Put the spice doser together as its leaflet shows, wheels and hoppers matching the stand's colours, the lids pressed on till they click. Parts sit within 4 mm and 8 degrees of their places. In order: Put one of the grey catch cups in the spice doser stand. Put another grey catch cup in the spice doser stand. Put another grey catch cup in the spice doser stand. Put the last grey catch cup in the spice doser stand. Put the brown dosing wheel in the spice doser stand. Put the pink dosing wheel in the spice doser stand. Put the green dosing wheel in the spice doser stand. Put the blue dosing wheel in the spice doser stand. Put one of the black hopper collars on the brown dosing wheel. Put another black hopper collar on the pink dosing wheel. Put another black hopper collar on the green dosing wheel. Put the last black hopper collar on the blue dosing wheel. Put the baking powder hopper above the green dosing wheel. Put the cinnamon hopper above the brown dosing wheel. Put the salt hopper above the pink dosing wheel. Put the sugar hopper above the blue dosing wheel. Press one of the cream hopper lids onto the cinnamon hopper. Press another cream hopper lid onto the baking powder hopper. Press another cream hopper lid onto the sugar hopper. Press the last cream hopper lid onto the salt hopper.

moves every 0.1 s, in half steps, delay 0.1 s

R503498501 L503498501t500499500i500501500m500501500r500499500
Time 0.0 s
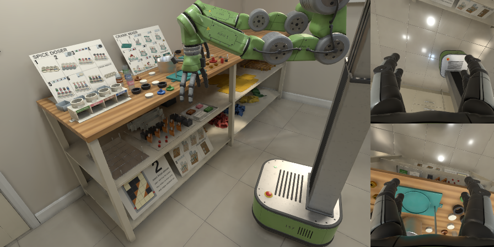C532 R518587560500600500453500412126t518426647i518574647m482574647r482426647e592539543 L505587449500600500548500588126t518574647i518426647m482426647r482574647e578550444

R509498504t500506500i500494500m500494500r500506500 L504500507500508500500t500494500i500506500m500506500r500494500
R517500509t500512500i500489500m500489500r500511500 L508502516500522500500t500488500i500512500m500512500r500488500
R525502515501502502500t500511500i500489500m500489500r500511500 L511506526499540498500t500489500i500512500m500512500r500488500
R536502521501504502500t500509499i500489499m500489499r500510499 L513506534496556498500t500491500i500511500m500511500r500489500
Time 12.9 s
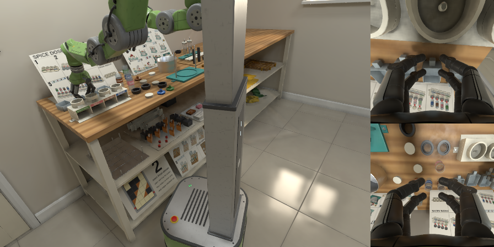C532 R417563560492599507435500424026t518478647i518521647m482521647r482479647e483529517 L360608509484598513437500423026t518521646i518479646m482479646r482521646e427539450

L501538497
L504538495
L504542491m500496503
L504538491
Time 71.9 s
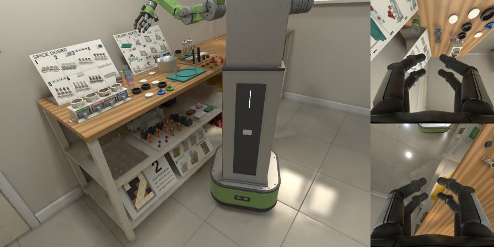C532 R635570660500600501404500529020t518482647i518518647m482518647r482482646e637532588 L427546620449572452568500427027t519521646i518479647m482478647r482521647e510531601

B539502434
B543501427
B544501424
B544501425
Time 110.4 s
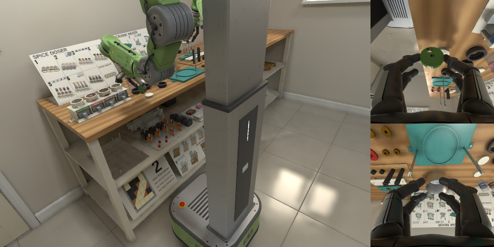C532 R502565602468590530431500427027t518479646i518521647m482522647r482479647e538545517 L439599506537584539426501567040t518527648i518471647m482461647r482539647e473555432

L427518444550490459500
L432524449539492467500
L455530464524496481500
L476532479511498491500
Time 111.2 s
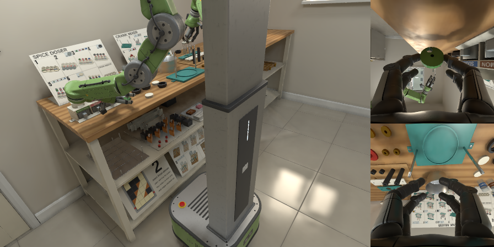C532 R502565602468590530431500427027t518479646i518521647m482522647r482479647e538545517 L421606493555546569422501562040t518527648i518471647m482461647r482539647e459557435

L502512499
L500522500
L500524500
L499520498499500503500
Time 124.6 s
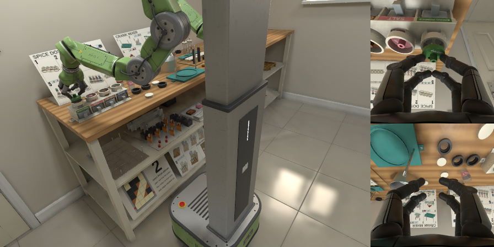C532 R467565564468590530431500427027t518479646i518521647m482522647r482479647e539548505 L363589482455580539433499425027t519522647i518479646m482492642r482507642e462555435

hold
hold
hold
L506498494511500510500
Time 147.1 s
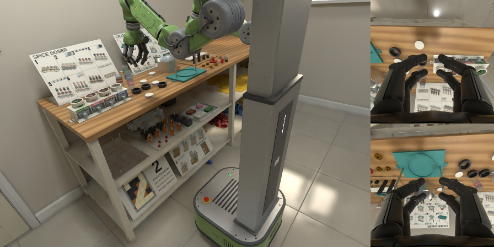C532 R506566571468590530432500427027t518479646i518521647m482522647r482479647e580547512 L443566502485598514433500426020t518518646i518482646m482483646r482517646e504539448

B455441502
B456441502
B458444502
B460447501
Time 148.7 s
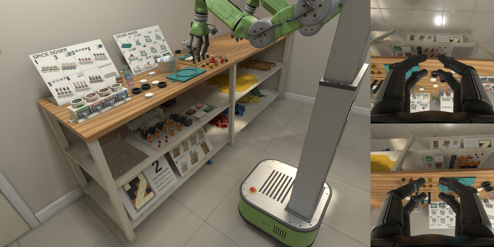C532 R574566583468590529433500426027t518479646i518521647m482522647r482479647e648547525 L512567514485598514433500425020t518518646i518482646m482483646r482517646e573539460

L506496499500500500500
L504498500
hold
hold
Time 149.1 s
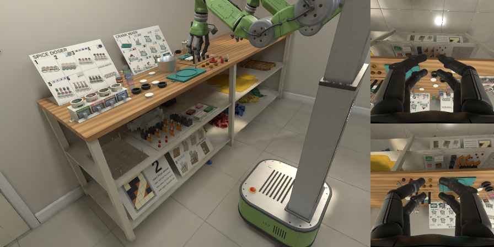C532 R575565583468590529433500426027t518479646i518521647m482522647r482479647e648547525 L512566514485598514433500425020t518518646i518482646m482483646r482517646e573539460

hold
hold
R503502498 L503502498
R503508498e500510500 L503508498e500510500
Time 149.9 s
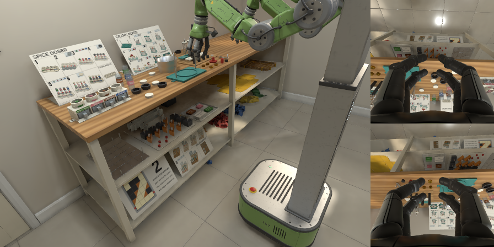C532 R574569583468590529433500426027t518479646i518521647m482522647r482479647e648550525 L512570514485598513433500425020t518518646i518482646m482483646r482517646e573542460

R502542499e500542500 L502542499e500542500
R502548499e502546499 L502546499e502546499
R502552499e503548498 L502552499e502550499
R502554499e502550499 L502554496e502552499
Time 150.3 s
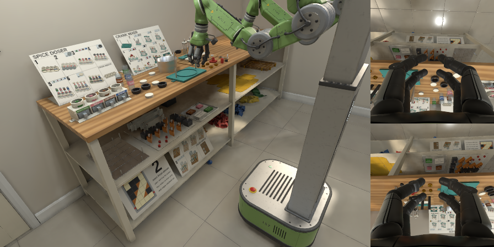C532 R574577583468590529433500426027t518479646i518521647m482522647r482479647e648559525 L512578514485598513433500425020t518518646i518482646m482483646r482517646e573551460

R502550499e500550500 L501550497e500550500
R501546497e500548500 L502546499e500548500
R501544497e500546500 L502544499e498546501
R502544499e500546500 L503544498e500546500
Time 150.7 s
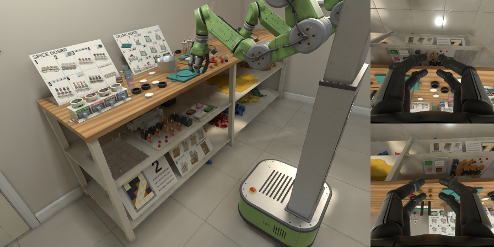C532 R574588583468590529433500426027t518479646i518521647m482522647r482479647e649569525 L512589514485598513433500425020t518518646i518482646m482483646r482517646e573561460

R502542499e500546500 L502544499e500546500
R502544499e500546500 L502544499e500546500
R502546499e500546500 L502546499e500546500
R502544499e500546500 L502544499e500546500
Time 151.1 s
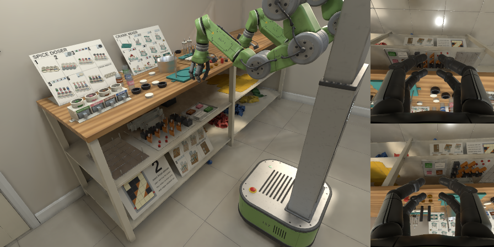C532 R574597583468590529433500426027t518479646i518521647m482522647r482479647e649578525 L512598514485598514433500425020t518518646i518482646m482483646r482517646e573570460

R502544499e500546500 L502544499e500546500
R502542499e500546500 L502542499e500544500
R503546498e500546500 L502544499e500546500
R502542499e500546500 L502544499e498546501
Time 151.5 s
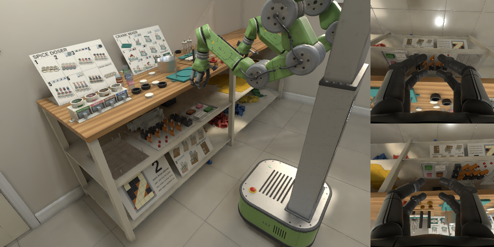C532 R574607583468590529433500426027t518479646i518521647m482522647r482479647e649587525 L512608514485598513433500425020t518518646i518482646m482483646r482517646e573580460

R502546499e500546500 L502546499e500546500
R500544500e498544501 L501544497e500544500
R502544499e500544500 L501542497e500544500
R501540497e500544500 L502540499e500544500
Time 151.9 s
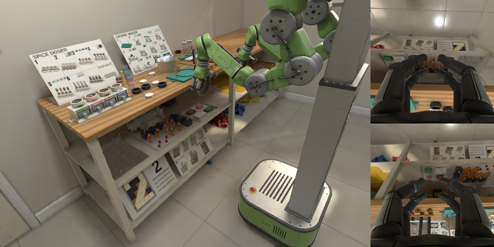C532 R574616583468590529433500426027t518479646i518521647m482522647r482479647e649597525 L512617514485598513433500426020t518518646i518482646m482483646r482517646e573589460

R502542496e500544500 L502544499e500544500
R502544499e500544500 L502544499e500544500
R502542499e500544500 L502542499e500544500
R502544499e500544500 L502542499e500544500
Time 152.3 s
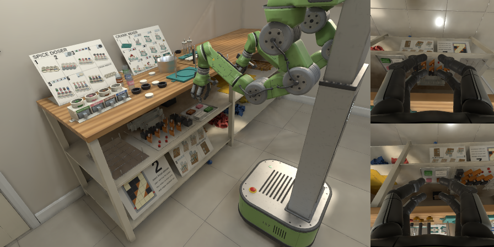C532 R574625583468590529433500426027t518479646i518521647m482522647r482479647e649606524 L512626514485598513433500426020t518518646i518482646m482483646r482517646e573598460

R502542499e500544500 L502542499e500544500
R502542499e500544500 L502544499e500544500
R502540499e498544501 L502540499e498542501
R502542499e498544501 L502542499e500544500
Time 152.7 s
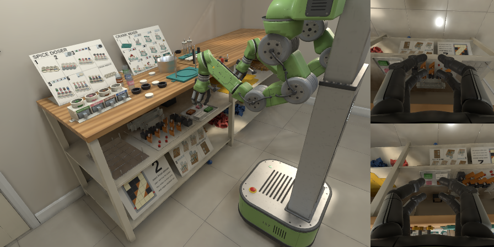C532 R574634583468590529433500426027t518479646i518521647m482522647r482479647e649615525 L512635514485598514433500425020t518518646i518482646m482483646r482517646e573607460

R500542500e500542500 L500542500e498544501
R500542500e500542500 L502542499e500544500
R502540499e500542500 L501540497e500542500
R502542499e500544500 L501542497e500542500
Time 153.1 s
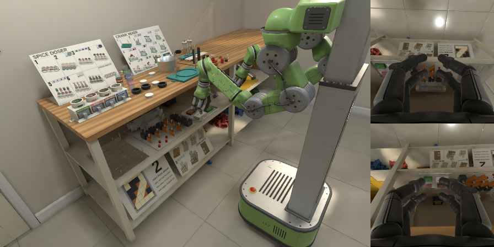C532 R574643583468590529433500426027t518479646i518521647m482522647r482479647e649623525 L512644514485598513433500425020t518518646i518482646m482483646r482517646e573616460

R502544499e500544500 L502542499e500542500
R501542497e500542500 L502542499e500542500
R501538497e500540500 L502540499e500542500
R502538499e500540500 L502538499e498540501
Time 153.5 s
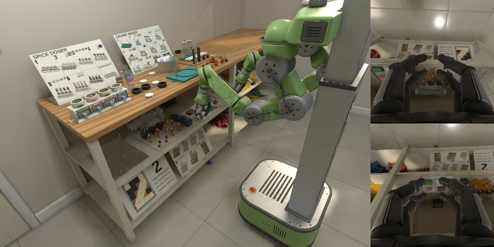C532 R574652583468590529433500426027t518479646i518521647m482522647r482479647e649632525 L512653514485598513433500426020t518518646i518482646m482483646r482517646e573625460

R502540499e500540500 L502538499e498540501
R502540499e500540500 L500538500e500540500
R502536499e498540501 L500536500e498538501
R500528500e497536502 L502530499e498534501
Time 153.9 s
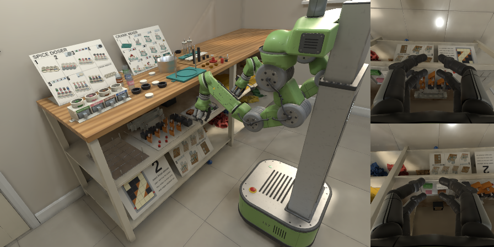C532 R574660583468590529433500426027t518479646i518521647m482522647r482479647e649641524 L512661514485598513433500425020t518518646i518482646m482483646r482517646e573633460

R500522500e496532505 L502524499e499530503
R502516499e498522504 L502516499e499520503
R502510499e500512500 L502508499e499512503
Le498504501
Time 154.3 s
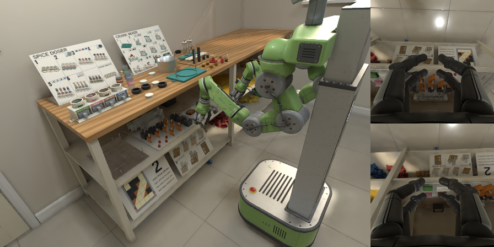C532 R574665583468590529433500426027t518479646i518521647m482522647r482479647e648647525 L512666514485598514433500426020t518518646i518482646m482483646r482517646e573639460

hold
hold
L500502500
R501506497e500506500 L500506500e500504500
R501512497e500514500 L501512497e500512500
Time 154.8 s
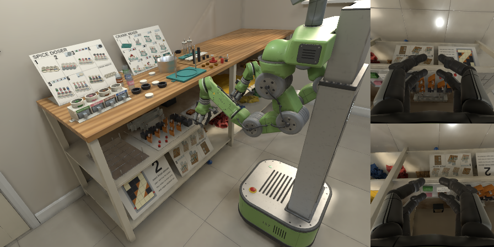C532 R574665583468590529433500426027t518479646i518521647m482522647r482479647e648647525 L512666514485598513433500425020t518518646i518482646m482483646r482517646e573640460

R502520499e500522500 L501520497e500520500
R502526499e500526500 L502526499e500528500
R502532499e502530499 L502532499e502530499
R502538499e503534498 L502540499e502536499
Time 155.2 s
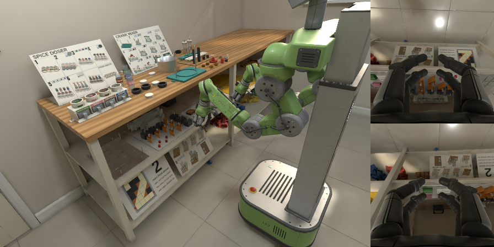C532 R574669583468590529433500426027t518479646i518521647m482522647r482479647e648651525 L512670514485598513433500425020t518518646i518482646m482483646r482517646e573643460

R502540499e502536499 L502542499e502538499
R502540499e502538499 L500540500e500538500
R500536500e500538500 L500534500e500536500
R500536500e500536500 L502534499e500538500
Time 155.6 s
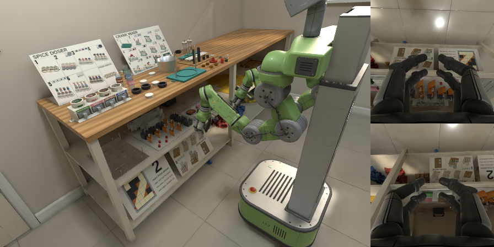C532 R574678583468590529433500426027t518479646i518521647m482522647r482479647e649658525 L512679514485598513433500425020t518518646i518482646m482483646r482517646e573651460

R502536499e500536500 L502536499e500538500
R502536499e500538500 L502536499e500536500
R502534499e500538500 L502534499e500536500
R500536500e500538500 L502536499e500538500
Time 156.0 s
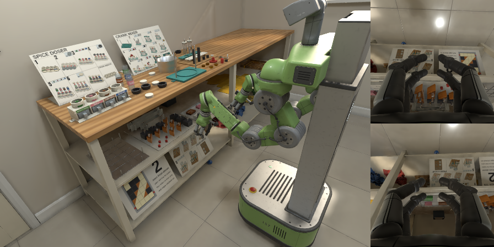C532 R574685583468590529433500426027t518479646i518521647m482522647r482479647e649666525 L512686514485598513433500425020t518518646i518482646m482483646r482517646e573658460

R502538499e500538500 L500538500e500538500
R502538499e500538500 L500538500e500538500
R502538499e500538500 L502536499e500538500
R500538500e500538500 L502536499e500540500
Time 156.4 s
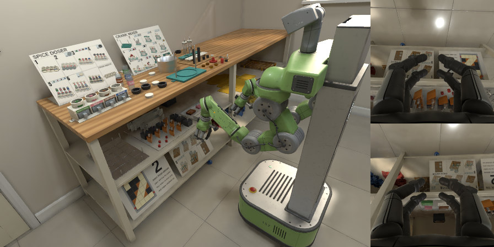C532 R574693583468590529433500426027t518479646i518521647m482522647r482479647e649674525 L512694514485598513433500426020t518518646i518482646m482483646r482517646e573666460

R502534499e500536500 L502534499e500538500
R502534499e500536500 L499536498e500536500
R502534499e500536500 L499534498e500534500
R500534500e500536500 L502534499e500534500
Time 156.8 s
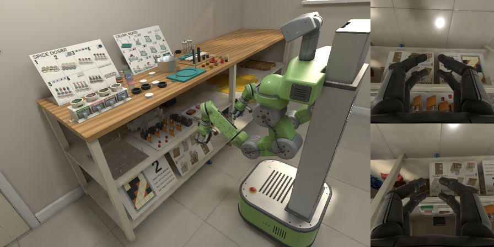C532 R575701583468590529433500426027t518479646i518521647m482522647r482479647e649681525 L512702514485598514433500426020t518518646i518482646m482483646r482517646e573674460

R500532500e498534501 L502532499e500534500
R502532499e500534500 L502532499e500534500
R502532499e500534500 L500532500e500534500
R502532499e500534500 L500532500e500534500
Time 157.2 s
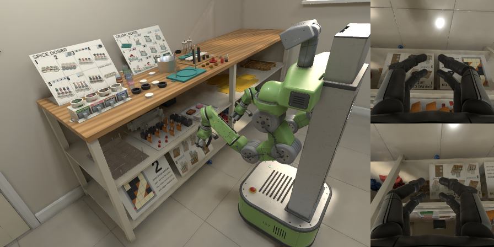C532 R574708583468590529433500426027t518479646i518521647m482522647r482479647e649688525 L512709514485598513433500425020t518518646i518482646m482483646r482517646e573681460

R499532498e500534500 L502532499e500534500
R499532498e500534500 L502532499e500534500
R500532500e500534500 L502532499e500534500
R502534499e500534500 L500532500e500534500
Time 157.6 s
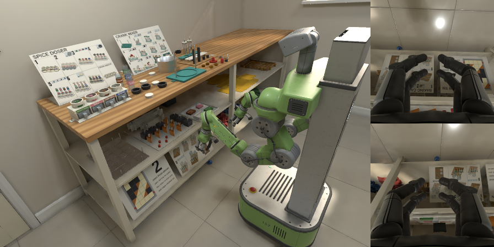C532 R574714583468590529433500426027t518479646i518521647m482522647r482479647e649695525 L512715514485598513433500425020t518518646i518482646m482483646r482517646e573688460

R502534499e500534500 L500532500e500534500
R502536499e502534499 L500536500e500536500
R500534500e500534500 L502536499e500536500
R500534500e500534500 L502534499e500534500
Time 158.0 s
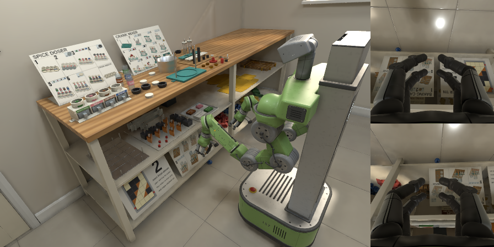C532 R574722583468590529433500426027t518479646i518521647m482522647r482479647e649702525 L512722514485598513433500425020t518518646i518482646m482483646r482517646e573695460

R502530499e500534500 L502532499e500532500
R502530499e500534500 L502530499e500532500
R502530499e500532500 L500530500e499534503
R500534500e500534500 L500534500e500534500
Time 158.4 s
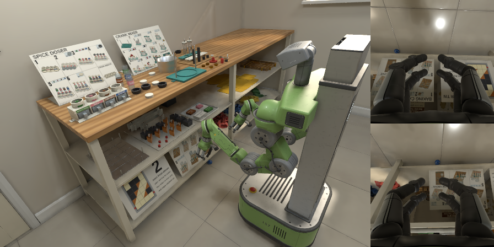C532 R575728583468590529433500426027t518479646i518521647m482522647r482479647e649709525 L512729514485598513433500425020t518518646i518482646m482483646r482517646e573702460

R500534500e500534500 L500534500e500534500
R500532500e500534500 L501532497e500532500
R502532499e500532500 L502530499e500532500
R502530499e500532500 L502530499e500532500
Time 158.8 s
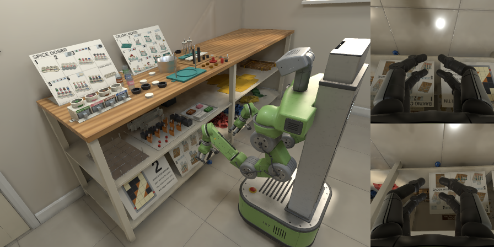C532 R574735583468590529433500426027t518479646i518521647m482522647r482479647e649716525 L512736514485598513433500425020t518518646i518482646m482483646r482517646e573708460

R500532500e500532500 L500532500e500532500
R500528500e500530500 L500530500e499532503
R502530499e500532500 L502530499e500532500
R502530499e500532500 L502530499e500532500
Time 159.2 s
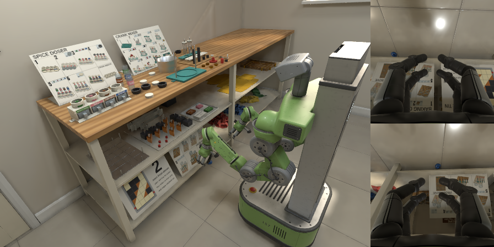C532 R574742583468590529433500426027t518479646i518521647m482522647r482479647e649723525 L512743514485598513433500425020t518518646i518482646m482483646r482517646e573715460

R500532500e500532500 L500530500e500532500
R500530500e500530500 L500530500e499532503
R500530500e500532500 L500530500e500530500
R502530499e500532500 L502530499e502530499
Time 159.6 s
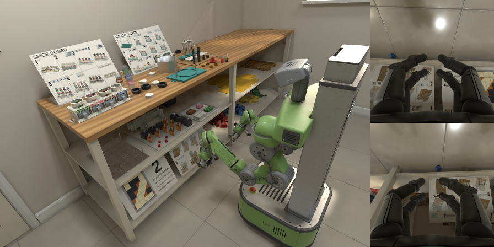C532 R574748583468590529433500426027t518479646i518521647m482522647r482479647e649729525 L512749514485598513433500425020t518518646i518482646m482483646r482517646e573722460

R502528499e500532500 L502530499e500530500
R501528497e500530500 L500528500e498532501
R500530500e500530500 L500530500e499532503
R500530500e499532503 L499530498e500530500
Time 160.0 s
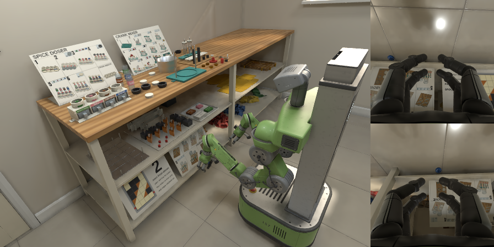C532 R575754583468590529433500426027t518479646i518521647m482522647r482479647e649735525 L512755514485598513433500425020t518518646i518482646m482483646r482517646e573728460

R500528500e499532503 L502528499e500530500
R500522500e499528503 L502522499e499528503
R500516500e498524504 L500516500e499522503
R500510500e499514503 Le499512503
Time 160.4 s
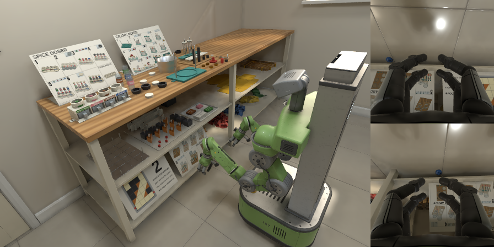C532 R574760583468590529433500426027t518479646i518521647m482522647r482479647e648742525 L512761514485598513433500426020t518518646i518482646m482483646r482517646e573734460

hold
hold
L502502499
hold
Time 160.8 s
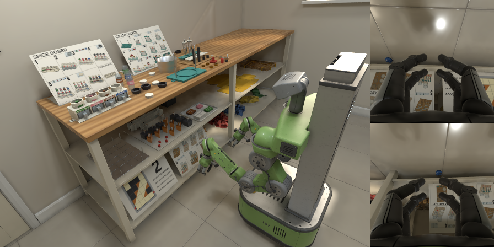C532 R574762583468590529433500426027t518479646i518521647m482522647r482479647e648743525 L512762514485598513433500425020t518518646i518482646m482483646r482517646e573735460

R502498499
B499499502
B496497509
L500498500 B491494521
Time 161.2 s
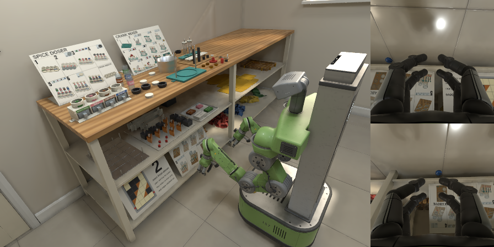C532 R574761583468590529433500426027t518479646i518521647m482522647r482479647e648743525 L512763514485598513433500425020t518518646i518482646m482483646r482517646e573736460

B486491533
B481488545
B477484555
B473481564
